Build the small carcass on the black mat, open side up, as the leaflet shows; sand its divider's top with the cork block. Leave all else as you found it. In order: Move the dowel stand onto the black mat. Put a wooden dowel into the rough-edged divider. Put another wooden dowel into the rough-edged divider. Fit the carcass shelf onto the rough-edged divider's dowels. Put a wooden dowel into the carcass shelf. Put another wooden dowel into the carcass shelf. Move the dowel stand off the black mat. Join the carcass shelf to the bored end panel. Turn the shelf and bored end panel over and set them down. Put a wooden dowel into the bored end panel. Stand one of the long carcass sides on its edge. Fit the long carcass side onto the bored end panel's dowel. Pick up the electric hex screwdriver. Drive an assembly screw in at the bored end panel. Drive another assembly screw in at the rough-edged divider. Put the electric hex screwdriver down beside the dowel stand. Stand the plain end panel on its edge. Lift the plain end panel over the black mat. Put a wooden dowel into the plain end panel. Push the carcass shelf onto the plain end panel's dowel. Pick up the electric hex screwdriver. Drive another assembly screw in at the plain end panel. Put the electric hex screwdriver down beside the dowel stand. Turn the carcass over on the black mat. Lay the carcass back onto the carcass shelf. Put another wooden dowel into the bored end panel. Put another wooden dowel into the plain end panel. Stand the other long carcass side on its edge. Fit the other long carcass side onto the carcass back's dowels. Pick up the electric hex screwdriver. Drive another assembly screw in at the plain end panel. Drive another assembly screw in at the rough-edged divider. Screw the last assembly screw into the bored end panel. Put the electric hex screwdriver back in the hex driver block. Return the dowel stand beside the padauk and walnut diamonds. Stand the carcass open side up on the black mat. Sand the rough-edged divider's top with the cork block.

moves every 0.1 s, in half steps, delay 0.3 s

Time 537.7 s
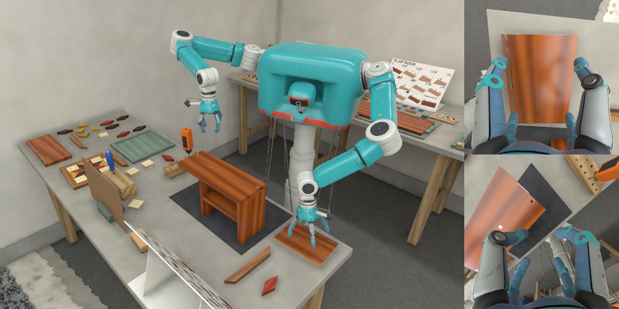C531 R473653562500600500573500569060t500464623i537500623m500537623r463500623e441582625 L561723485513598488505487401126t500571624i573500623m500428623r428500623e615629494

L483496518
hold
hold
hold
L502514499501500502500
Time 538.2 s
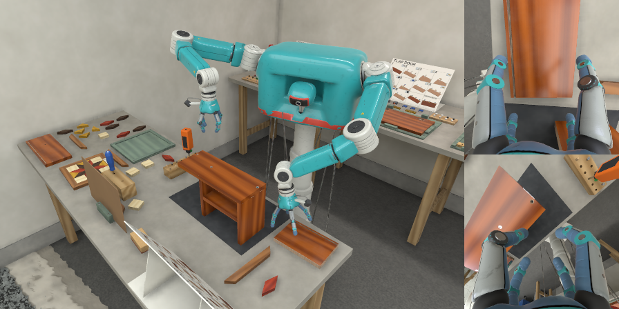C531 R473652562500600500573500569060t500464623i537500623m500537623r463500623e441582625 L552722494517597484504483402126t500573624i573500623m500428623r427500623e604631499

L505532495
L508542494503500503500
L505542495
L505532497
L505520497
L510508492
